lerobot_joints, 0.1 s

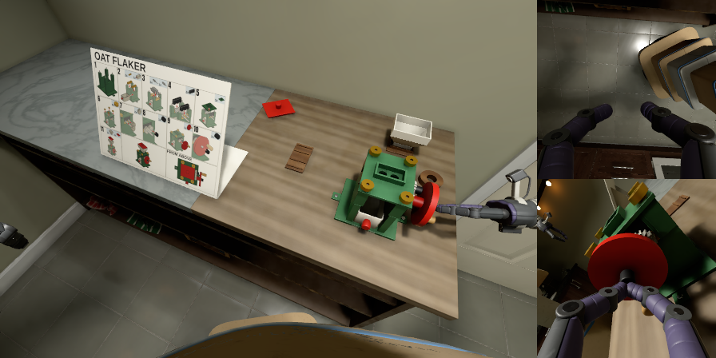R joints 37 70 -67 52 -73 82 125, 299 -421 107, 31 93 -20, 55 -34 -77, 0, tips 0 -5 144, 0 5 145. L joints 147 55 -125 136 -77 31 -130, 267 329 258, 1 0 -100, -41 -91 0, 30, tips 0 24 146, 0 -23 146. Torso joints 591. Base. Camera 82 -19 572, 59 -7 -80, -13 -99 -1
{"right_j1.pos": 36.8, "right_j2.pos": 69.7, "right_j3.pos": -67.2, "right_j4.pos": 51.9, "right_j5.pos": -73.2, "right_j6.pos": 81.8, "right_j7.pos": 125.2, "right_grip.pos": 0, "right_thumb_x.pos": 0.0, "right_thumb_y.pos": -4.7, "right_thumb_z.pos": 143.7, "right_index_x.pos": 0.0, "right_index_y.pos": 4.9, "right_index_z.pos": 144.7, "left_j1.pos": 147.1, "left_j2.pos": 54.6, "left_j3.pos": -125.3, "left_j4.pos": 135.7, "left_j5.pos": -77.3, "left_j6.pos": 30.5, "left_j7.pos": -129.7, "left_grip.pos": 24, "left_thumb_x.pos": 0.0, "left_thumb_y.pos": 23.6, "left_thumb_z.pos": 146.3, "left_index_x.pos": 0.0, "left_index_y.pos": -23.0, "left_index_z.pos": 146.4, "t1.pos": 591.2, "forward.pos": 0.0, "left.pos": 0.0, "turn_left.pos": 0.0}

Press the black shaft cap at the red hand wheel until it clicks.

{"right_j1.pos": 36.4, "right_j2.pos": 70.0, "right_j3.pos": -66.7, "right_j4.pos": 52.4, "right_j5.pos": -72.5, "right_j6.pos": 81.8, "right_j7.pos": 125.9, "right_grip.pos": 0, "right_thumb_x.pos": 0.0, "right_thumb_y.pos": 22.7, "right_thumb_z.pos": 126.0, "right_index_x.pos": 0.0, "right_index_y.pos": -35.0, "right_index_z.pos": 114.5, "left_j1.pos": 147.1, "left_j2.pos": 54.9, "left_j3.pos": -125.5, "left_j4.pos": 135.7, "left_j5.pos": -77.5, "left_j6.pos": 30.3, "left_j7.pos": -130.1, "left_grip.pos": 24, "left_thumb_x.pos": 0.0, "left_thumb_y.pos": 23.6, "left_thumb_z.pos": 146.3, "left_index_x.pos": 0.0, "left_index_y.pos": -23.1, "left_index_z.pos": 146.4, "t1.pos": 591.4, "forward.pos": 0.0, "left.pos": 0.0, "turn_left.pos": 0.0}
